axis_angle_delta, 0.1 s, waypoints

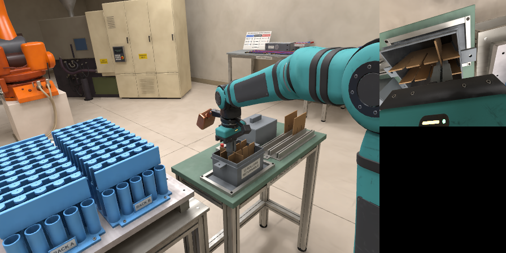R 472 -437 67, 0 0 -100, 40 92 0, 2. Camera 211 358 536, 43 -82 -38, -90 -44 -8

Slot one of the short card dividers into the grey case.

position: 0.0 0.0 -0.1; rotation: 0.30 0.95 -0.05 0.1; gripper: 2.4
